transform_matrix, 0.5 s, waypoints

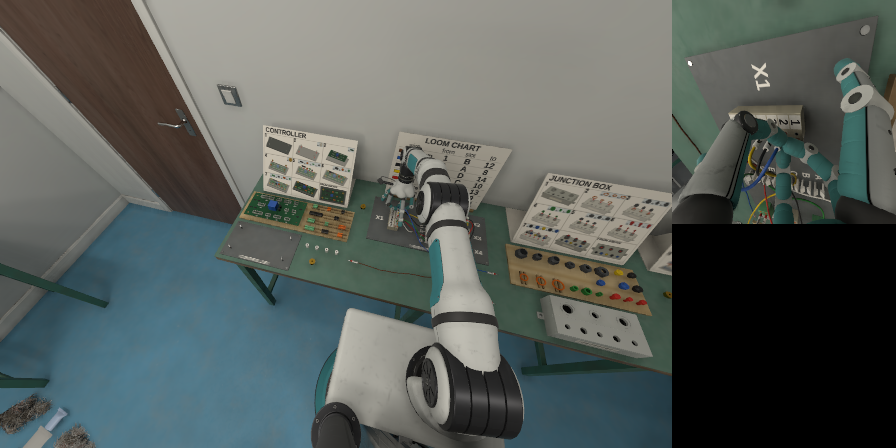R 705 106 896, -28 -1 -96, 45 -88 -12, 1, tips 0 -8 133, 89 -29 145, 4 4 130, -8 9 133, -100 -33 140. Base. Camera 11 205 1760, 53 14 -83, 25 -97 0
matrix: 0.847 0.451 -0.281 0.705 0.467 -0.884 -0.014 0.106 -0.254 -0.119 -0.960 0.896; gripper: 0.001; thumb: 0.000 -0.008 0.133; index: 0.089 -0.029 0.145; middle: 0.004 0.004 0.130; ring: -0.008 0.009 0.133; little: -0.100 -0.033 0.140
base: 0.000 0.000 0.000

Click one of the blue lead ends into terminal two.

matrix: 0.847 0.452 -0.282 0.705 0.467 -0.884 -0.013 0.107 -0.255 -0.121 -0.959 0.897; gripper: 0.000; thumb: 0.000 0.006 0.120; middle: -0.003 -0.004 0.122; ring: 0.003 -0.003 0.121
